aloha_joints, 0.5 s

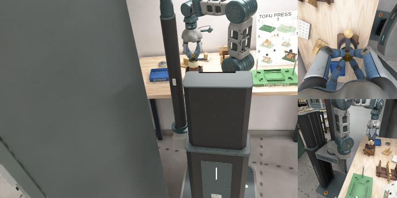R joints 28 -81 -8 113 -1 75 -90, 375 151 176, 0 0 -100, -81 59 0, 23, tips 0 -21 156, 21 0 158, 0 21 157, -21 0 157. Torso joints 543. Base. Camera -867 -30 891, 73 29 -62, 24 -96 -17
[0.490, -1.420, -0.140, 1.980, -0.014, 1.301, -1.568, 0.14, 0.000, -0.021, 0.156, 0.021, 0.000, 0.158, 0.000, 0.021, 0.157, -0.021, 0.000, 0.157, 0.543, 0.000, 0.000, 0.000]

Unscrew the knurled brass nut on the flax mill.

[0.501, -1.434, -0.135, 1.972, -0.010, 1.304, -2.590, 0.05, 0.000, -0.003, 0.147, -0.010, 0.000, 0.139, 0.000, -0.007, 0.140, 0.008, 0.000, 0.140, 0.543, 0.000, 0.000, 0.000]
